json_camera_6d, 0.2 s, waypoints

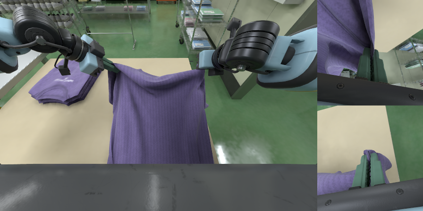R 172 -157 427, -8 -18 98, 100 -4 7, 5. L -169 -145 423, 47 10 87, -31 -91 27, 3. Base. Head 0 55. Camera 1288, 0 -57 -82
{"right": {"position": [0.172, -0.157, 0.427], "rotation": [-0.026, -0.982, -0.186, 0.997, -0.039, 0.071], "gripper": 0.005}, "left": {"position": [-0.169, -0.145, 0.423], "rotation": [-0.825, 0.398, 0.401, -0.306, -0.912, 0.274], "gripper": 0.003}, "base": [0.000, 0.000, 0.000], "head": [0.000, 0.961]}

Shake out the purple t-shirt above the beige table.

{"right": {"position": [0.172, -0.165, 0.457], "rotation": [-0.039, -0.966, -0.254, 0.994, -0.063, 0.087], "gripper": 0.000}, "left": {"position": [-0.169, -0.155, 0.453], "rotation": [-0.826, 0.399, 0.399, -0.311, -0.912, 0.267], "gripper": 0.000}, "base": [0.000, 0.000, 0.000], "head": [0.000, 0.952]}
